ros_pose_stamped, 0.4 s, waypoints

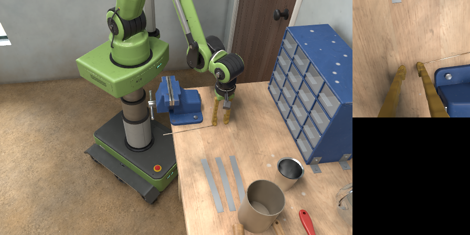R 595 -81 22, 0 1 -100, -66 -75 -1, 28. Camera 920 -763 844, -42 53 -74, 79 62 -1
pose: {position: {x: 0.5947, y: -0.0811, z: 0.0219}, orientation: {x: -0.936, y: 0.351, z: 0.004, w: 0.006}}
gripper: {position: 0.0277}

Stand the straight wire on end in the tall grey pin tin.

pose: {position: {x: 0.5716, y: -0.1277, z: 0.0394}, orientation: {x: -0.851, y: 0.520, z: 0.056, w: 0.040}}
